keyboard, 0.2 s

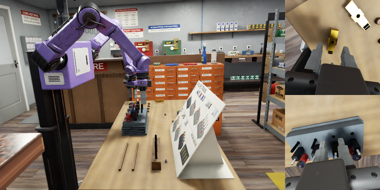R -8 305 1075, 0 100 0, -7 0 -100, 26. L -94 395 1534, 0 100 0, 77 0 -64, 42. Base. Camera 474, -1 25 97, 100 5 0

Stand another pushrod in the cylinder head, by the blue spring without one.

R> d7 r3 s45
